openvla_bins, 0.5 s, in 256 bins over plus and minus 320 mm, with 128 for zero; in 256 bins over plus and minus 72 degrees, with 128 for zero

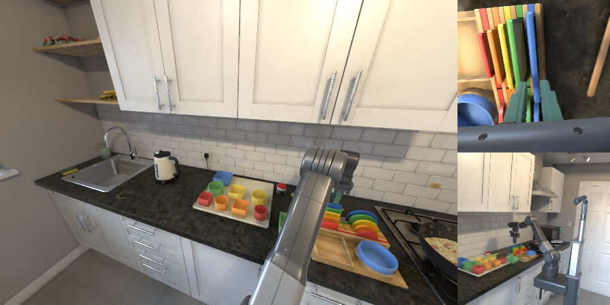R 539 238 768, 1 93 38, 32 -36 88, 16. Base. Camera 691, 0 -91 -40

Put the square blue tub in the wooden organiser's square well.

98 118 141 132 144 137 181 128 128 128
